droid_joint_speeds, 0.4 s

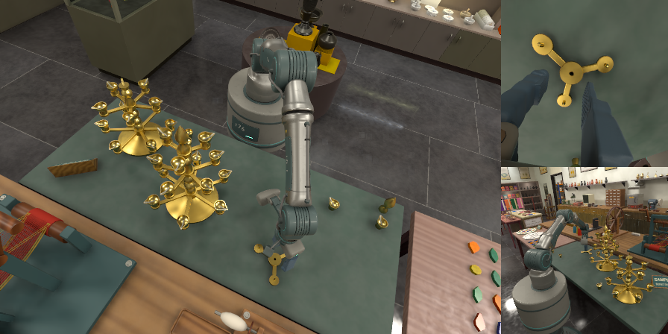R joints -36 58 66 -2 61 -111, 582 396 41, -5 -7 -100, -52 -85 9, 58. Torso joints 158. Base. Camera 921 423 878, -53 -25 -81, -54 84 9

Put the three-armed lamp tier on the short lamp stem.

[0.00, 0.08, 0.00, -0.02, -0.09, 0.04, 0.36, 0.000, 0.000, 0.000, 0.000]
